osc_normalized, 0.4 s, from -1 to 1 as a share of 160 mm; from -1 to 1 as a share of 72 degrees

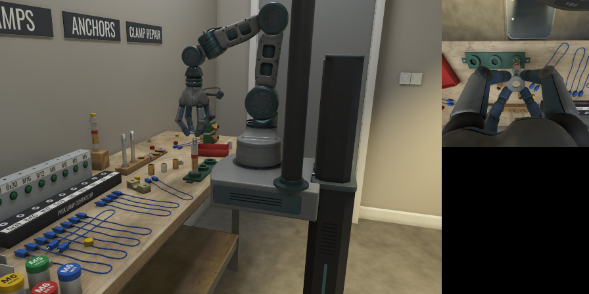R 325 -136 181, 0 -1 -100, 71 70 0, 32, tips 0 -24 157, 26 0 157, 0 27 157, -25 0 157. Base. Camera -147 1024 452, 29 -92 -26, -95 -31 1

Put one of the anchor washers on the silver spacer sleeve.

[-0.003, 0.005, -0.050, 0.000, 0.000, 0.000, 0.79, 0.000, 0.000, 0.000, -0.001, 0.000, 0.000, 0.006, 0.001, 0.000, 0.000, 0.000, 0.000, 0.000, 0.000, 0.000]
